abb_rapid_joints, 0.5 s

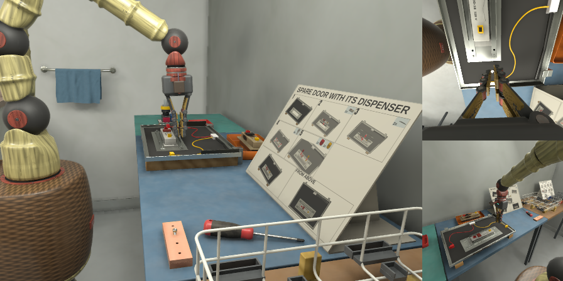R joints 4 -8 28 103 -1 54 82, 502 -31 72, 5 -1 -100, 100 8 5, 7. Torso joints 80. Camera 431 -1037 301, 17 95 -25, 99 -17 2
MoveAbsJ [3.6,-7.9,27.6,102.7,-0.5,54.3,82.2], vmax, fine, tool0;
g_MoveTo 7.0;
Set_torso [80.3];

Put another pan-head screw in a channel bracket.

MoveAbsJ [-1.7,-7.4,28.6,103.1,0.3,51.9,87.0], vmax, fine, tool0;
g_MoveTo 0.3;
